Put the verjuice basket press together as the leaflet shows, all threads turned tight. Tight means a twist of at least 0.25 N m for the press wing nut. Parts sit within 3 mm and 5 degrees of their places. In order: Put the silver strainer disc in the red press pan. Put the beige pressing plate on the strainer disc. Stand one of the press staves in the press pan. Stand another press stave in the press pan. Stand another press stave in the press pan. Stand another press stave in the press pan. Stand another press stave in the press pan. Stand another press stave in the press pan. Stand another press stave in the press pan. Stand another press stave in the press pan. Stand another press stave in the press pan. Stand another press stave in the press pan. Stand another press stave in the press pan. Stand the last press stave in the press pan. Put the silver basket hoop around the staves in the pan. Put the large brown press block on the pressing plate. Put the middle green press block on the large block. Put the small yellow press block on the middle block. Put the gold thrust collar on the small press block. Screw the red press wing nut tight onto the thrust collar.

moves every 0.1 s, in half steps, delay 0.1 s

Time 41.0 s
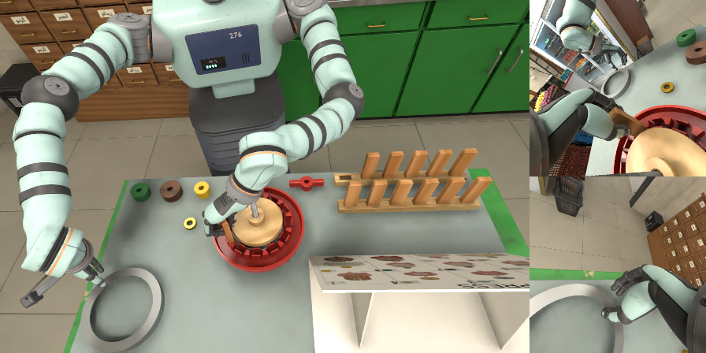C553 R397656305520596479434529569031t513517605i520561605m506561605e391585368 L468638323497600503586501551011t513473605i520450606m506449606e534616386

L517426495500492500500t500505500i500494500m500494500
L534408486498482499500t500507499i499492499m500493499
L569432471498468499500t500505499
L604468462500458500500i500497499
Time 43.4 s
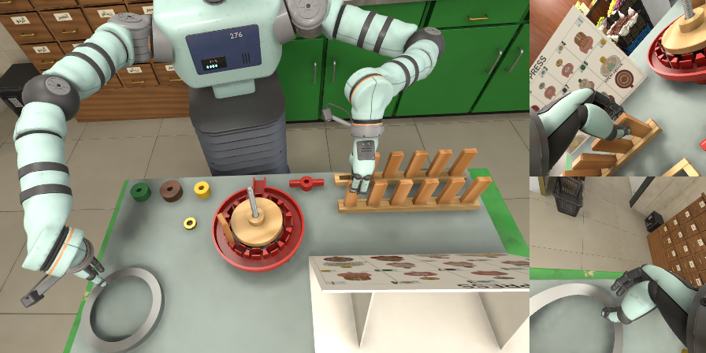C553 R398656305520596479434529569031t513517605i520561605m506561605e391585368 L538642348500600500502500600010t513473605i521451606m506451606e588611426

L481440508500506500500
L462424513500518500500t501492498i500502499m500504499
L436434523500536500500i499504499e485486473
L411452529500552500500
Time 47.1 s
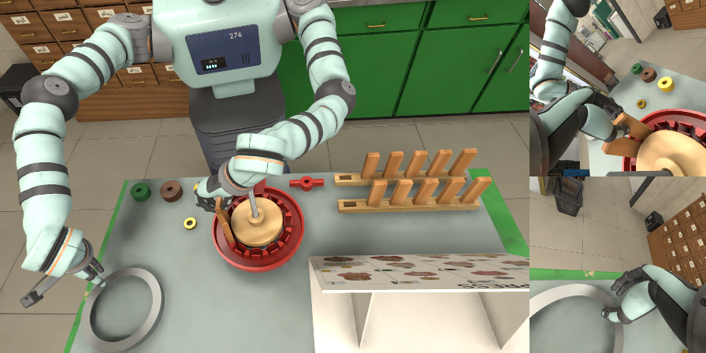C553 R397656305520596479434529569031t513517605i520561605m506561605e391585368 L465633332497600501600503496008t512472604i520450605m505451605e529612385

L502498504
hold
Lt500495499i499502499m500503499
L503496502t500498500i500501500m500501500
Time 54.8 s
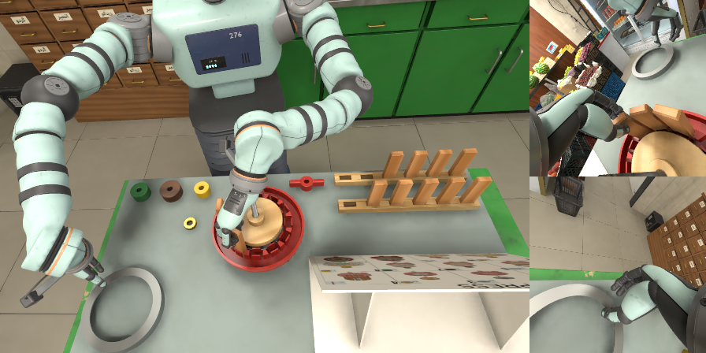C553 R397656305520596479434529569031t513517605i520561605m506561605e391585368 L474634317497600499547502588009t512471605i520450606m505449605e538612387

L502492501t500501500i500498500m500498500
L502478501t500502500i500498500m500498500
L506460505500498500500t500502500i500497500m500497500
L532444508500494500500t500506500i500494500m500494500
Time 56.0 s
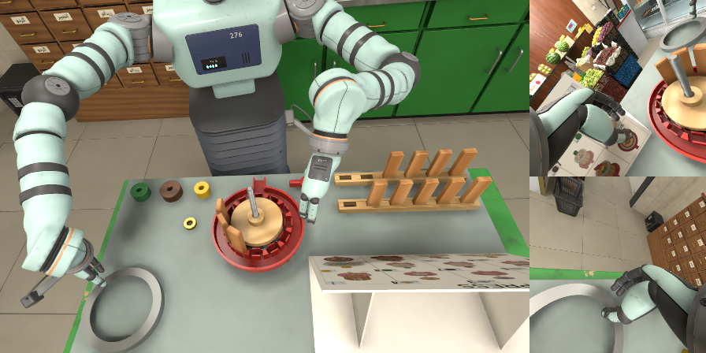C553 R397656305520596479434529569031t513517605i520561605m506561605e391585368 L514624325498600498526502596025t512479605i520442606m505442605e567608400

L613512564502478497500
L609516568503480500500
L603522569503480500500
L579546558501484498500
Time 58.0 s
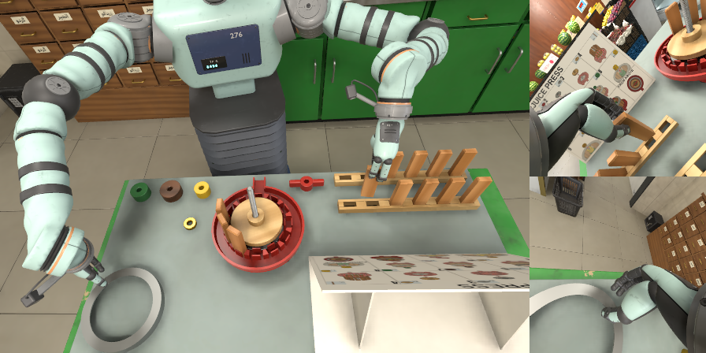C553 R397656305520596479434529569031t513517605i520561605m506561605e391585368 L542627347500600500524500597008t512472604i520452606m505451605e588608425

L418478497500560500500
L418480497500562500500
L418480497500560500500
L416480497499560502500
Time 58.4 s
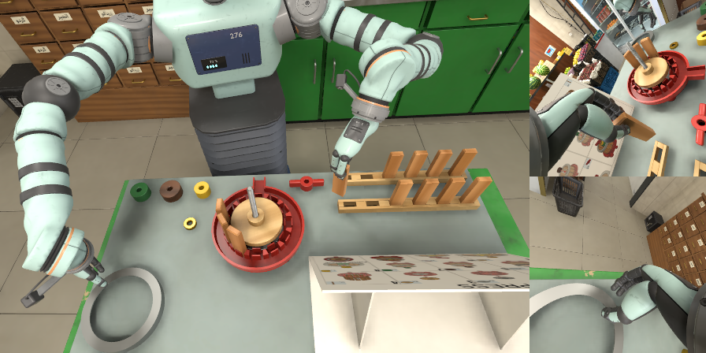C553 R398656305520596479434529569031t513517605i520561605m506561605e391585368 L524623345500600500565500576008t512472604i520452606m505451605e580609412

L416478497500560503500
L418478497502560501500e433502437
L418480497500560500500
L417480498499560502500
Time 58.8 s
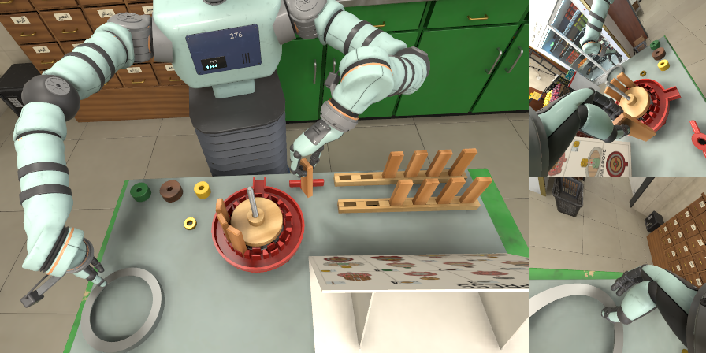C553 R397656305520596479434529569031t513517605i520561605m506561605e391585368 L506619344500600501592500539008t512472604i520452606m505451605e566609399

L420480498499558502500
L420482498498558499500
L417486498498560499500
L416494497499560502500
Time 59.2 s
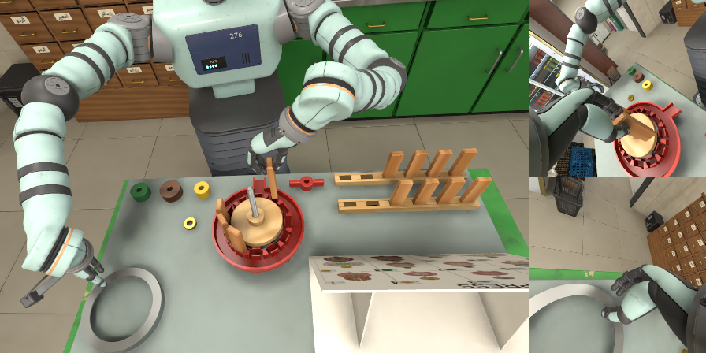C553 R397656305520596479434529569031t513517605i520561605m506561605e391585368 L490616343500600500600500500008t512472604i520452606m505451605e553605391

L418504497499556502500
L429524500500550500500
L440542501500540500500
L468542502497522500500
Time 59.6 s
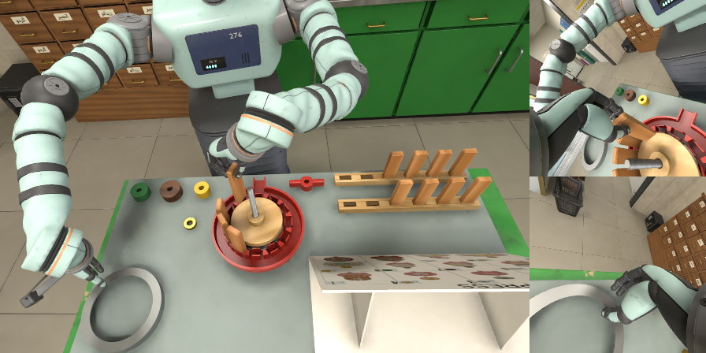C553 R397656305520596479434529569031t513517605i520561605m506561605e391585368 L470620341500600501589501454008t512472604i520452606m505451605e527601383

L490530503497508500500
L503514502
hold
hold
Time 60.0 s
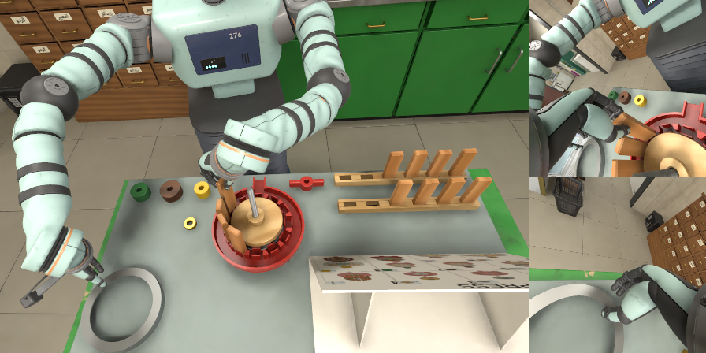C553 R397656305520596479434529569031t513517605i520561605m506561605e391585368 L467626341500600500585500448008t512472604i520452606m505451605e525604383

hold
hold
hold
hold
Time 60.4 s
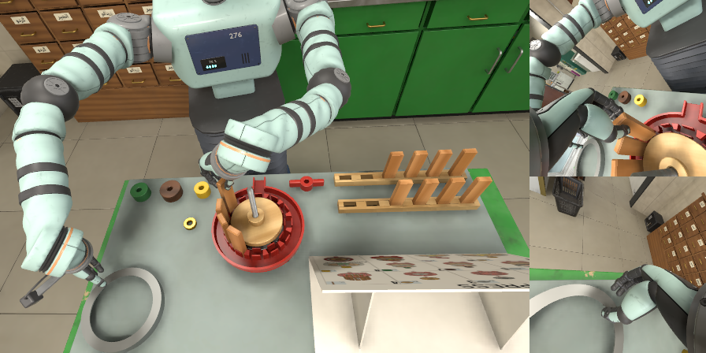C553 R397656305520596479434529569031t513517605i520561605m506561605e391585368 L467626341500600500585500448008t512472604i520452606m505451605e525604383

L502498504502496501500
L500500503504494501500
L500502500506492502500
L500502500505492504500
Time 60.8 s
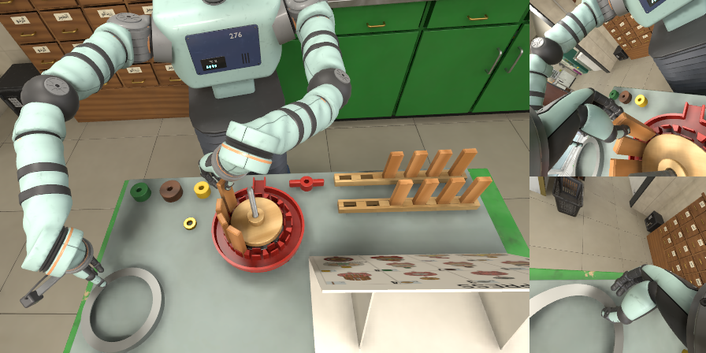C553 R397656305520596479434529569031t513517605i520561605m506561605e391585368 L467626341499600502587502451008t512472604i520452606m505451605e525604383

L500508503
L502514504
L502518504
L502520504
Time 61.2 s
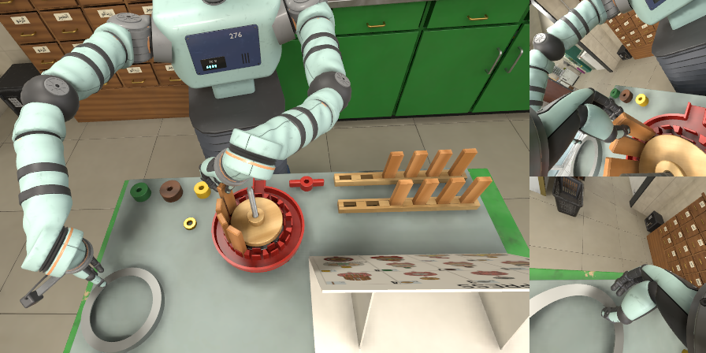C553 R397656305520596479434529569031t513517605i520561605m506561605e391585368 L467629341498600504588504453008t512472604i520452606m505451605e525606384

L502520504
L502518504
L502510504
hold
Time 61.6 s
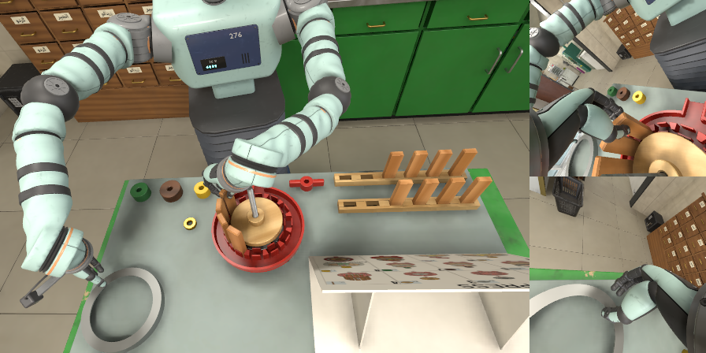C553 R397656305520596479434529569031t513517605i520561605m506561605e391585368 L467634341498600504588504453008t512472604i520452606m505451605e526610384

Lt502493499i500504499m500504498
hold
Lt501495499i500503499m500503499
Lt500498499i499501500m500501500
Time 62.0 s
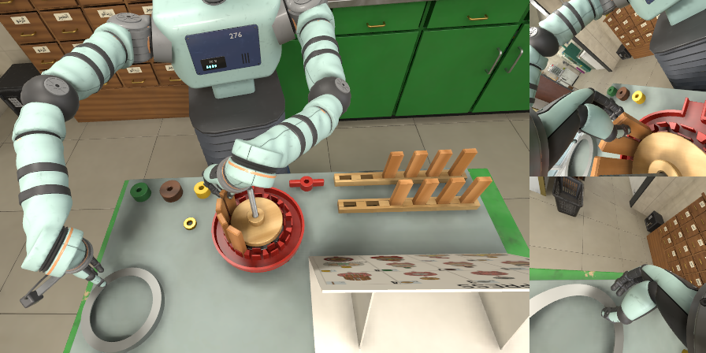C553 R397656305520596479434529569031t513517605i520561605m506561605e391585368 L467634341498600504588504453008t513472605i521452606m505451605e526610384

Lt499500499i499499500m500499500
Lt499501500i499498500m500498500
L500492503t500502500i500498500m500498500
L502478504t500503500i500497500m500497500
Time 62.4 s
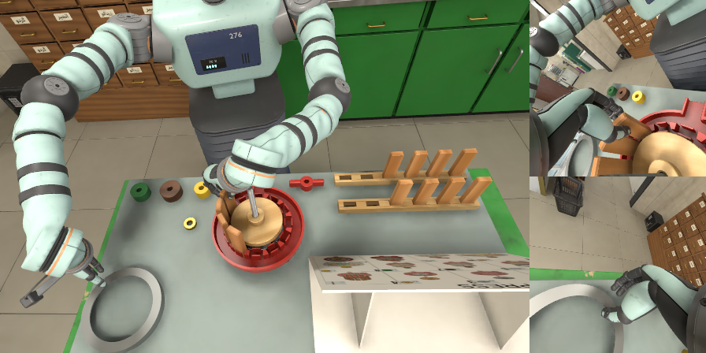C553 R397656305520596479434529569031t513517605i520561605m506561605e391585368 L467633341498600504588504453012t512474605i520450606m505449606e526609384

L506462505t500505500i500493500m500494500
L528446510500492500500t500505500i500492500m500493500
L553438517500480500500m500495500
L578458524500462500500
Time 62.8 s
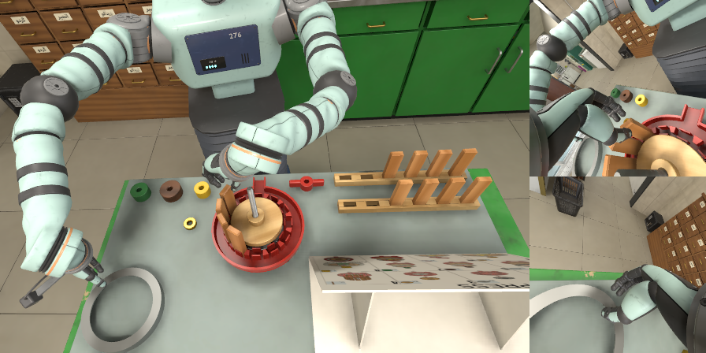C553 R397656305520596479434529569031t513517605i520561605m506561605e391585368 L471625342498600504590504457023t512478605i520443606m506443606e529606384

L596486527500446500500e615536535
L602502529500438500500i500500499
L602506529500438500500
L600506528501438498500
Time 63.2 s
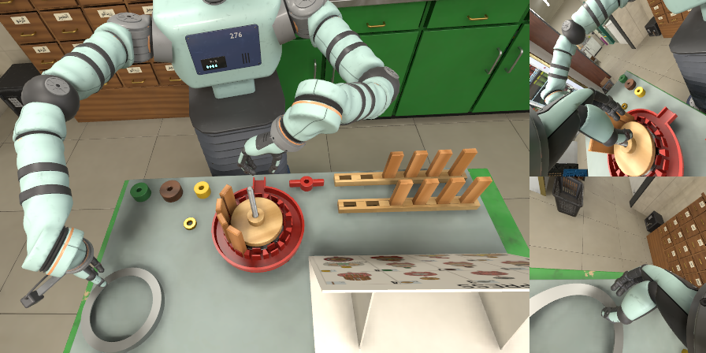C553 R398656305520596479434529569031t513517605i520561605m506561605e391585368 L494622348497600501600503503025t512479605i520442605m506442606e559613395

L597508528501438498500
L596508527501440498500e583512576
L596506527501440498500e573506578
L597506526501438498500e567496583
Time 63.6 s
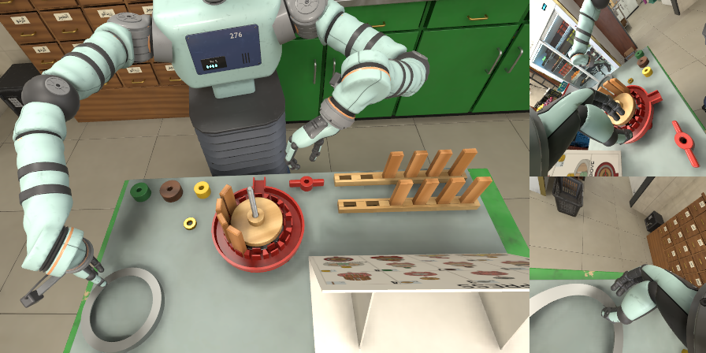C553 R397656305520596479434529569031t513517605i520561605m506561605e391585368 L513624353497600500590502543025t512479605i520442605m506442606e575614408

L597506528501440498500e561488587
L597506528501440498500e553482588
L596506527501440498500e544476586
L594506526501440498500e537470585
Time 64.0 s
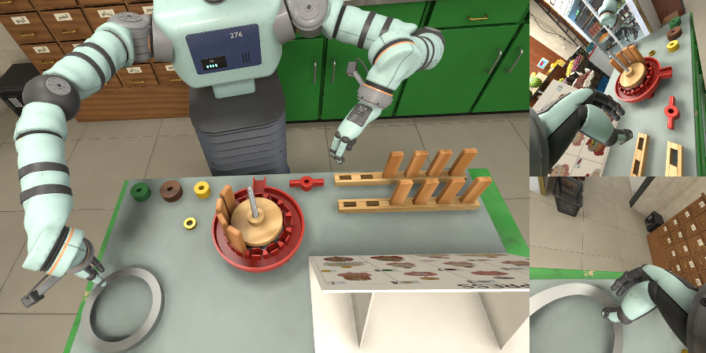C553 R398656305520596479434529569031t513517605i520561605m506561605e391586368 L535626359498600499561502579025t512479605i520442605m506442606e589612428

L596508527501438498500e528464581
L596510527502438497500e522462579
L594518526502442497500
L577542522500458497500
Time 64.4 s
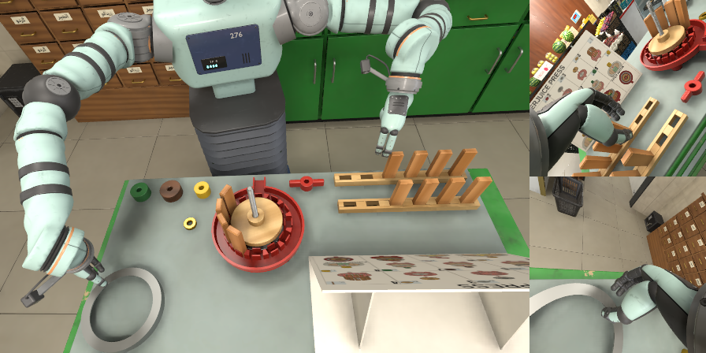C553 R398656305520596479434529569031t513517605i520561605m506561605e391586368 L556629364499600500518501598025t512479605i520442605m506442606e596604448

L553564517500476497500t501497500i500502500m500503500
L528560510501490498500t501494500i500504500m500506500
L508542503
L499520502t500495500i500504501m500506500
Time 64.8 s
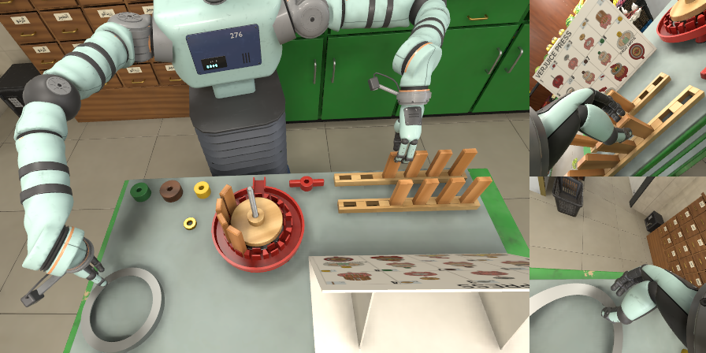C553 R398656305520596479434529569031t513517605i520561605m506561605e391586368 L566641367500600500502500600019t513476605i520444605m506445606e597603458

Lt500495500i500504501m500506500
Lt500496500i500505500m500506500
Lt500495500i500507500m500506500
Lt500500499i500507499m500501499
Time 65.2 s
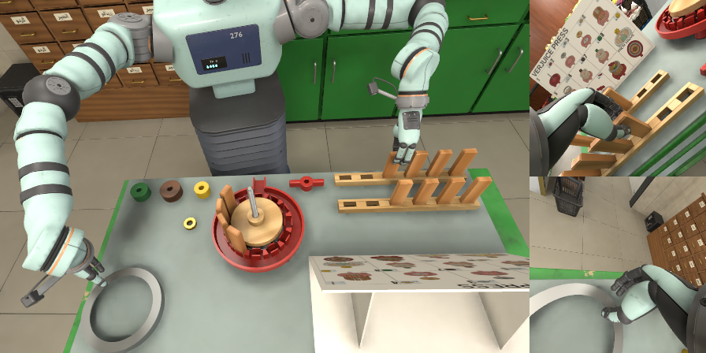C553 R398656305520596479434529569031t513517605i520561605m506561605e391586368 L566643367500600500502500600010t513472605i520449606m506451606e597605458

L498494503
L498480503t500493498i500502499m499504498
L496462502t501489497m499506498
L479440491m500505499
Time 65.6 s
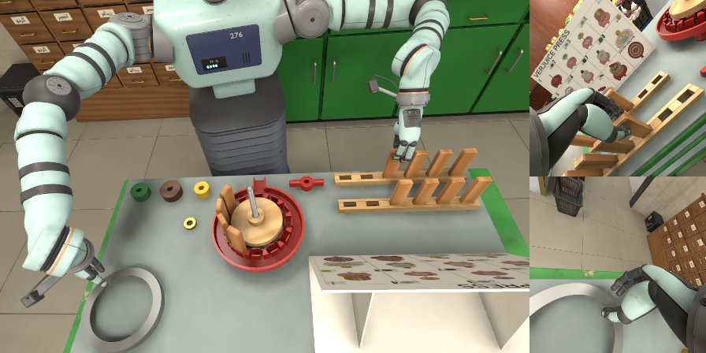C553 R398656305520596479434529569031t513517605i520561605m506561605e391586368 L566640367500600500502500600009t512473605i520452606m505452606e597604458

L459426478t501491498i499502499
L431440458i499504498m500505498e486516408
L407460444e475534381
L394472437e461530372
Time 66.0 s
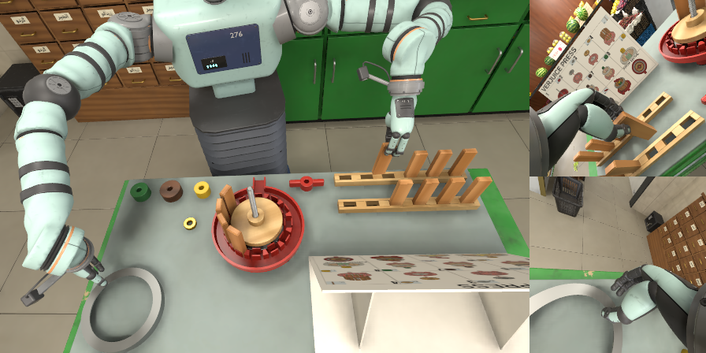C553 R398656306520596479434529569031t513517605i520561605m506561605e391586368 L555628360500600500502500600008t513472605i520451605m506452606e596602447

L392478437e448520375
L392480437e438510382
L393480438e429504390
L393478438e420500398
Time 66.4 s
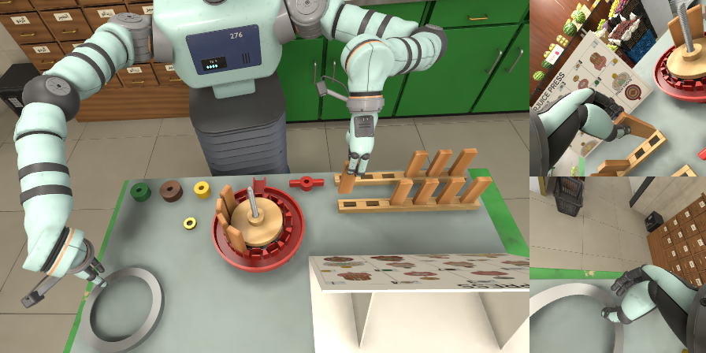C553 R398656305520596479434529569031t513517605i520561605m506561605e391586368 L531624345500600501502499600008t513472605i520451605m506452606e585606419

L393480438
L394482437
L394484437
L394482437
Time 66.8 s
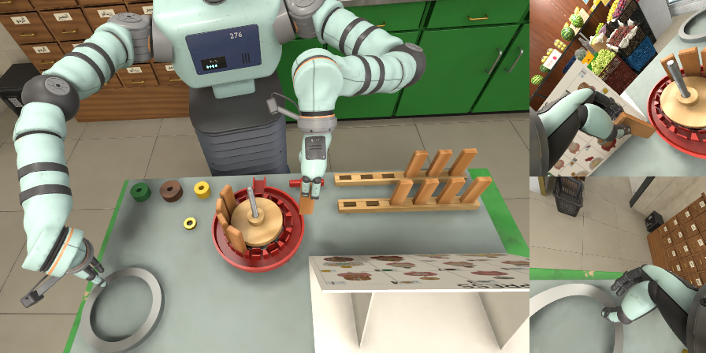C553 R397656305520596479434529569031t513517605i520561605m506561605e391585368 L508621331501600501502499600008t513472605i520451605m506452606e567603399

L396486438
L405504446
L422520454
L455528472
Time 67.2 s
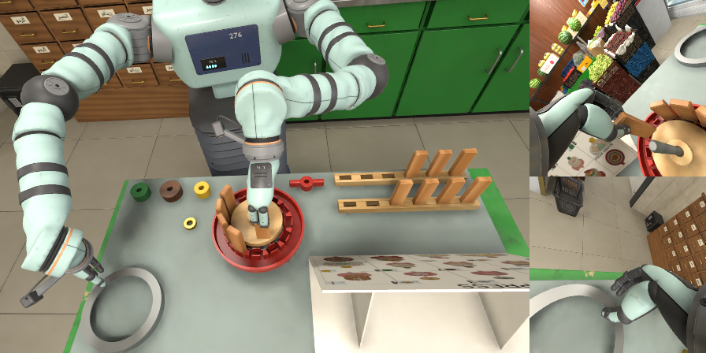C553 R397656305520596479434529569031t513517605i520561605m506561605e391585368 L486621318501600501502499600008t513472605i520451605m506452606e544600387

L486528492
L502518501
L505504504
hold
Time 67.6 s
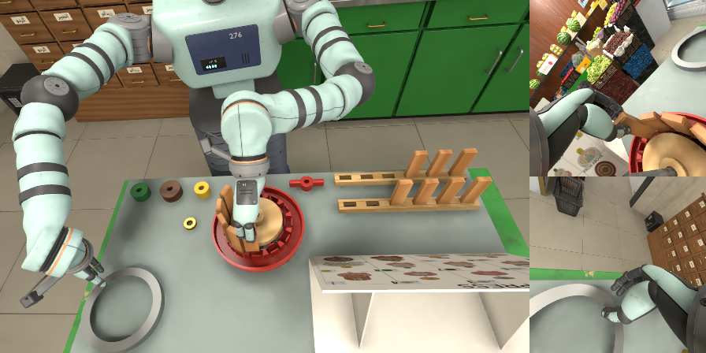C553 R397656305520596479434529569031t513517605i520561605m506561605e391585368 L482626315500600500502500600008t513472605i520451605m506452606e537603385

hold
hold
hold
hold
L503500502498502499500
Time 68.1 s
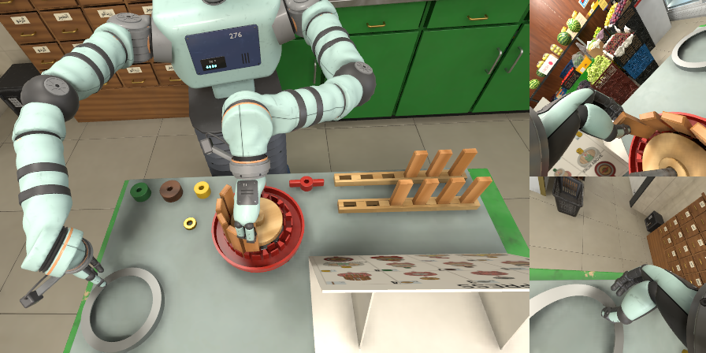C553 R397656305520596479434529569031t513517605i520561605m506561605e391585368 L482626315500600500502500600008t513472605i520451605m506452606e538603385

L504500501500504497500
L503500500501504496500
L502502501501504496500
L502508504500502497500
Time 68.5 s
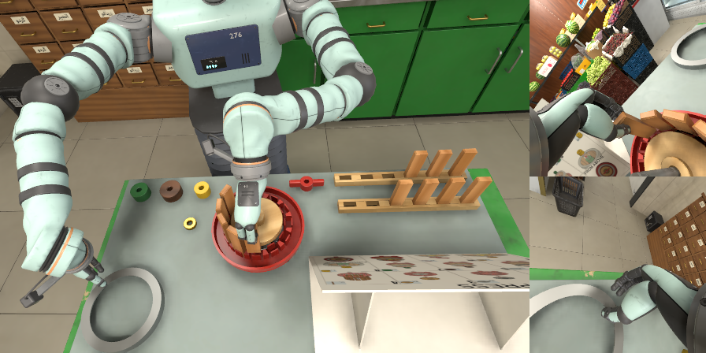C553 R397656305520596479434529569031t513517605i520561605m506561605e391585368 L483626314502600500505500600008t513472605i520451605m506452606e537603385

L502514504
L503518502
L503520502
L500520503
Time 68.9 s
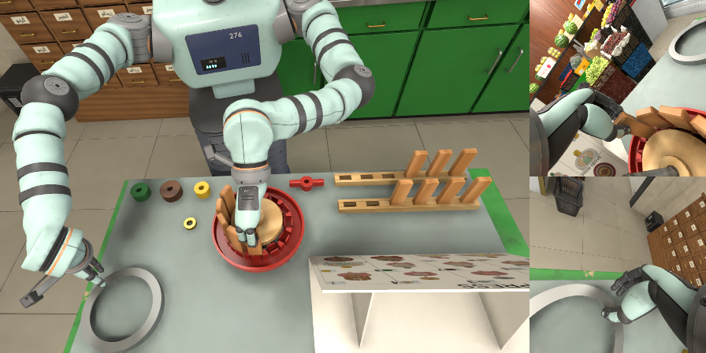C553 R397656305520596479434529569031t513517605i520561605m506561605e391585368 L483630314503600500505500600008t513472605i520451605m506452606e538605385

L500518503
L502510504
hold
hold
